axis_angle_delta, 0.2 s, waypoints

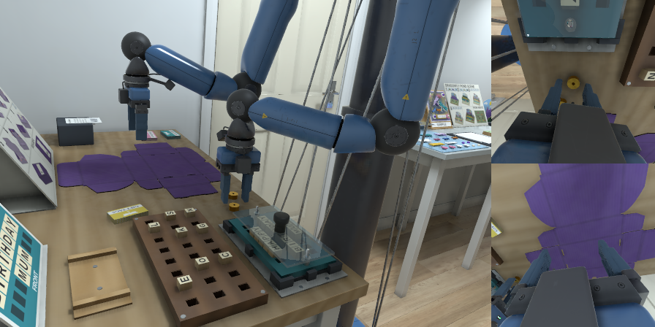R 475 -283 111, 0 0 -100, 0 -100 0, 94. L 301 3 14, 0 0 -100, 99 -15 0, 42. Base. Camera 663 676 369, -47 -82 -33, -88 46 9

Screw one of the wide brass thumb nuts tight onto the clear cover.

right position: 0.0 0.0 0.0
left position: 0.1 0.1 -0.9
